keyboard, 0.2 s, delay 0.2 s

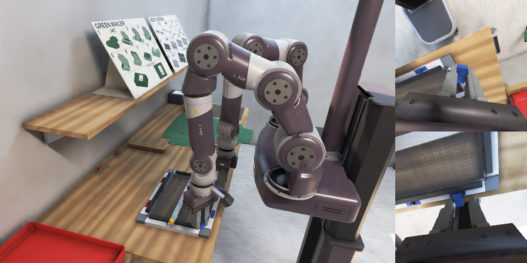R 120 615 830, -1 100 0, 29 1 96, 32. L 30 595 598, 0 100 0, -76 0 -66, 20. Base. Camera 681, 2 44 90, 100 -4 0

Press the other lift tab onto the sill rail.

R> r2 w46 e11 L> d7 f2 w11 e14 x20
